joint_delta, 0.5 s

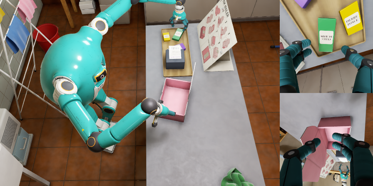R joints 86 63 -31 91 92 -91 -129, 585 -188 221, 24 41 -88, -97 13 -20, 25, tips 0 -22 146, 12 21 146, -12 21 147. L joints 72 89 -49 71 91 -90 -9, 505 566 91, 1 6 -100, -98 19 0, 66, tips 0 42 145, 12 -41 147, -12 -41 147. Torso joints 425. Base. Camera 707 -810 1386, -21 51 -84, 96 27 -7

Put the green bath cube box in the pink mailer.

R500500500500500500501500t500500500i500500501m500500500 L469491497506498535505501t500500501i500500500m500500500 B500500500
